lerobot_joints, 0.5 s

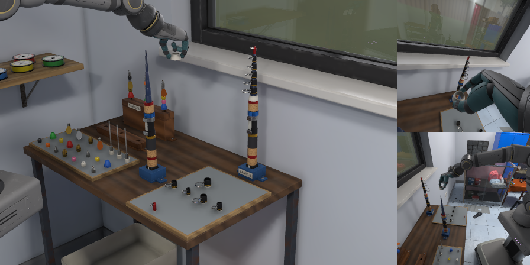R joints 36 18 13 88 -14 29 57, 580 -229 378, 45 22 -86, 45 -89 1, 11, tips 13 22 105, 13 56 106, 5 37 57. Torso joints 563. Base. Camera -677 -905 748, 83 41 -38, 43 -90 -2
{"j1.pos": 36.0, "j2.pos": 17.8, "j3.pos": 12.7, "j4.pos": 88.1, "j5.pos": -14.1, "j6.pos": 28.5, "j7.pos": 57.1, "grip.pos": 14, "thumb_x.pos": 12.8, "thumb_y.pos": 22.4, "thumb_z.pos": 104.8, "index_x.pos": 12.8, "index_y.pos": 56.2, "index_z.pos": 105.6, "middle_x.pos": 5.3, "middle_y.pos": 36.8, "middle_z.pos": 56.7, "t1.pos": 563.3, "forward.pos": 0.0, "left.pos": 0.0, "turn_left.pos": 0.0}

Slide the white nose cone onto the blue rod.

{"j1.pos": 33.3, "j2.pos": 13.1, "j3.pos": 18.2, "j4.pos": 88.5, "j5.pos": -8.7, "j6.pos": 32.8, "j7.pos": 50.2, "grip.pos": 0, "thumb_x.pos": 13.2, "thumb_y.pos": 28.1, "thumb_z.pos": 103.7, "index_x.pos": 13.3, "index_y.pos": 50.8, "index_z.pos": 104.1, "middle_x.pos": 5.2, "middle_y.pos": 36.9, "middle_z.pos": 56.2, "t1.pos": 563.3, "forward.pos": -0.1, "left.pos": 0.1, "turn_left.pos": 0.0}
